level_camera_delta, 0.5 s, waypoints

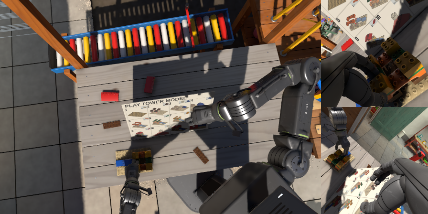R 151 785 84, 0 100 0, -99 0 -13, 42, tips 13 12 104, 20 67 106, 6 66 105, -8 34 55, -18 33 50. L -106 1101 -121, 1 100 1, 11 1 -99, 33, tips 12 -16 105, 20 -62 105, 6 -62 105, -9 -36 47, -19 -35 43. Base. Camera 1933, 1 98 17, 100 -1 0

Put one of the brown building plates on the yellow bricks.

R500500500500500500499t500500500m500500500r500501499l500500500 L500500500500500500510t500505500i500495500m500495500r500502508l501502506 B500500500
